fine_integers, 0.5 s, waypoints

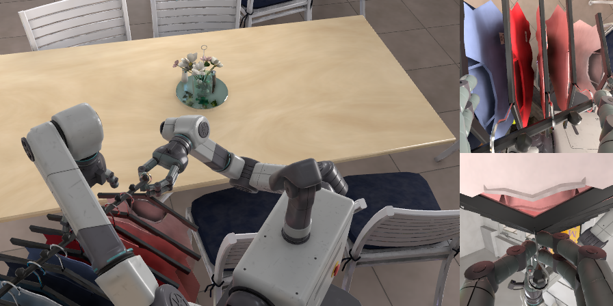R 393 83 630, -5 100 0, -100 -5 0, 0, tips 0 -8 145, 12 7 146, -12 7 146. L 408 259 744, 0 0 -100, 0 -100 0, 126, tips 0 75 145, 12 -74 147, -12 -74 147. Camera -144 797 1728, 28 -62 -73, -87 -48 7
39305,8276,63022,-12452,11874,12464,0,0,-800,14501,1151,725,14580,-1151,710,14595,40786,25930,74427,-31413,-18,33,12610,0,7516,14544,1151,-7409,14653,-1151,-7409,14653

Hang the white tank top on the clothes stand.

39004,10634,63622,-12453,11877,12451,0,0,3,14122,1152,113,14323,-1152,120,14352,40768,25876,74471,-31410,-15,8,12610,0,7516,14544,1151,-7409,14653,-1152,-7409,14653
